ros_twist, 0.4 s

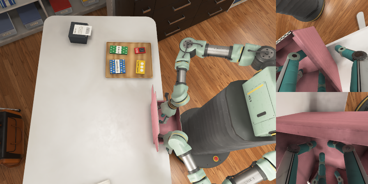R 505 -37 885, 31 21 -93, -83 53 -17, 35, tips 0 -26 147, 22 13 147, -22 13 147. L 475 103 889, 0 -14 -99, 0 99 -14, 56, tips 0 48 147, 25 -16 147, -26 -16 147. Base. Camera 746 259 2100, -9 -35 -93, -100 5 8

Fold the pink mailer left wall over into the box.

right_twist: {linear: {x: 0.000, y: 0.001, z: 0.000}, angular: {x: 0.00, y: 0.00, z: 0.00}}
right_gripper: {position: 0.053}
right_thumb: {thumb_x: 0.000, thumb_y: 0.000, thumb_z: 0.000}
right_index: {index_x: 0.001, index_y: -0.002, index_z: -0.003}
right_middle: {middle_x: 0.000, middle_y: 0.000, middle_z: 0.000}
left_twist: {linear: {x: 0.000, y: 0.001, z: 0.006}, angular: {x: -0.24, y: 0.00, z: 0.00}}
left_gripper: {position: 0.036}
left_thumb: {thumb_x: 0.000, thumb_y: 0.000, thumb_z: 0.000}
left_index: {index_x: -0.006, index_y: 0.004, index_z: 0.000}
left_middle: {middle_x: 0.010, middle_y: 0.005, middle_z: -0.001}
cmd_vel: {linear: {x: 0.000, y: 0.000}, angular: {z: 0.000}}
